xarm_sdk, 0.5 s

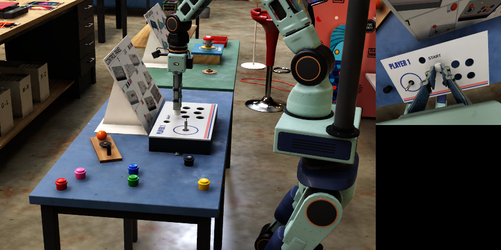R 494 -126 968, 0 1 -100, 22 -98 -1, 17. Base. Camera -129 1587 1579, 30 -88 -36, -94 -33 2
arm.set_servo_cartesian([494.0, -125.5, 968.1, -179.7, -0.1, 12.7])
arm.set_gripper_position(108)
base.move(0.0, 0.0, 0.0)

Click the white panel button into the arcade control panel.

arm.set_servo_cartesian([493.6, -125.7, 968.1, -179.7, -0.2, 12.7])
arm.set_gripper_position(1)
base.move(16.9, 49.2, 0.0)
